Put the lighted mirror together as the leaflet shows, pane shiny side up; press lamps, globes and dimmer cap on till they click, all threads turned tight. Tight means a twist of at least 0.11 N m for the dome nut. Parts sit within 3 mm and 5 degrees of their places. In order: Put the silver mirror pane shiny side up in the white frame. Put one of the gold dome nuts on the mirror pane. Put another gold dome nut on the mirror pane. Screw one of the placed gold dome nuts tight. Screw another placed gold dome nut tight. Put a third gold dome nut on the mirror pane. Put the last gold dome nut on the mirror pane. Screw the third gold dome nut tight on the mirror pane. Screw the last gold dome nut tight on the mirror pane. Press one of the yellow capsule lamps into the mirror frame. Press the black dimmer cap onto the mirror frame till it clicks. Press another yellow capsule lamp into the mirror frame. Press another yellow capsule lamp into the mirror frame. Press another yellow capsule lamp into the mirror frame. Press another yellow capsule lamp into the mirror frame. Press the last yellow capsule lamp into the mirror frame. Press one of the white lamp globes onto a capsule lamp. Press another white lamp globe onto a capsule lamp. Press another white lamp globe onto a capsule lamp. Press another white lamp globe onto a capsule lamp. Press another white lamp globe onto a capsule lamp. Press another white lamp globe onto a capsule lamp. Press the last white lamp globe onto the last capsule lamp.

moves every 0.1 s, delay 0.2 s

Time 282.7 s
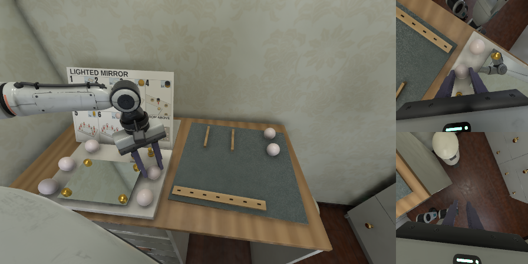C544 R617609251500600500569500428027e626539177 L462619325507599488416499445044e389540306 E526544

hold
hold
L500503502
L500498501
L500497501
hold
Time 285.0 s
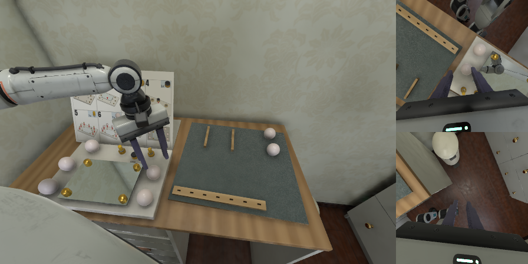C544 R617609251500600500569500428027e626539176 L470606326509599489419501441058e393538309 E526544

L548501512499486497500e533498523
L551502512499486496500
L551501513499486496500
L551501513499486496500
L551501513499486496500
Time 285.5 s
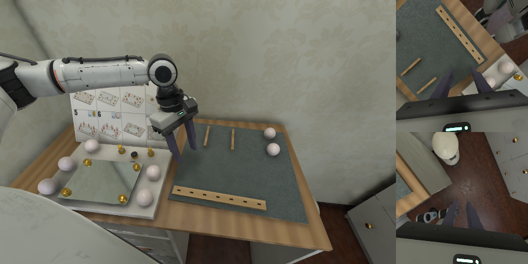C544 R617608251500600500569500428027e626539176 L496606333517598489438502421058e412538321 E526544

L551501513499486497500
L550501513499486497500
L551501514500487496500e540499507
L551501514500487496500
L551501514500486496500
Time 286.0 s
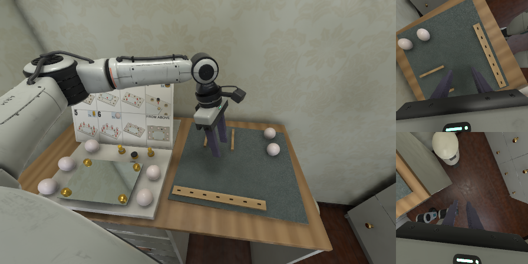C544 R617608251500600500569500428027e626539176 L524606340525596491461502408058e435539327 E526544

L550502514499486496500
L550501514499486496500
L550501514500486496500
L551501514500486496500
L549502514500486497500
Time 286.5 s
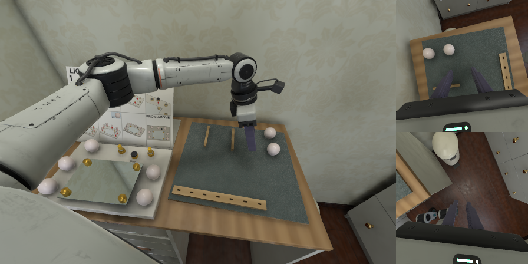C544 R617608251500600500569500428027e626539176 L550606346532595496484501401058e454541327 E526544

L540506512500488497500
L530510510500490497500
L518516507
L510519504501498499500e512507492
L504513503
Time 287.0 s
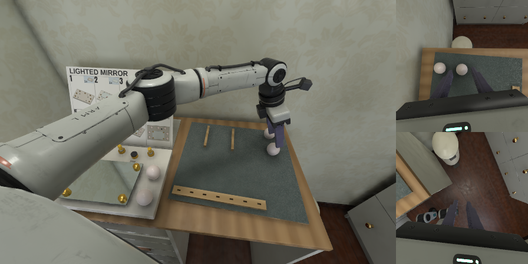C544 R617608251500600500569500428027e626539176 L572611352537593501506499400058e480544318 E526544

L501504502
hold
hold
hold
L499509499
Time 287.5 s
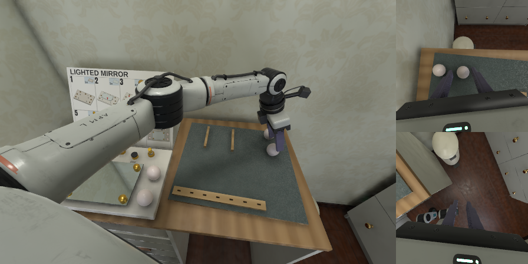C544 R617609251500600500569500428027e626539176 L573615353537593502507500400058e481546317 E526544

L499518499
L499520499
L500516499
L500510500
hold
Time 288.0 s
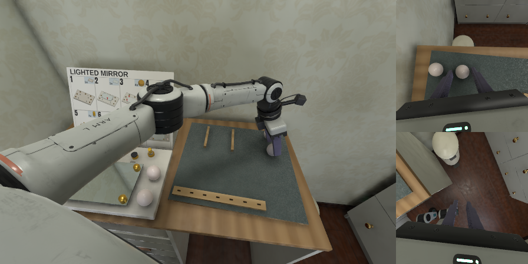C544 R617609251500600500569500428027e626539176 L572623352537593502507500400058e482550316 E526544

hold
L500500500500500500460
L500500500500500500460
L500500500500500500460
hold
L500500500500501500490
L500500500500501500490
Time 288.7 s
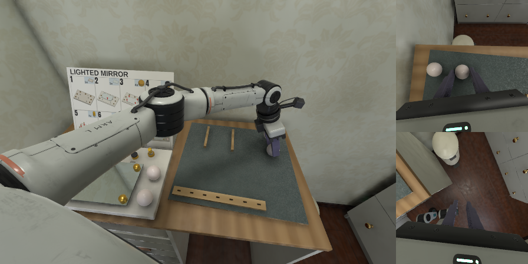C544 R617609251500600500569500428027e626539176 L573624352537593502507500400044e482551316 E526544

L500500500500500500490
hold
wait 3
L500487500
L500473500
L497461500
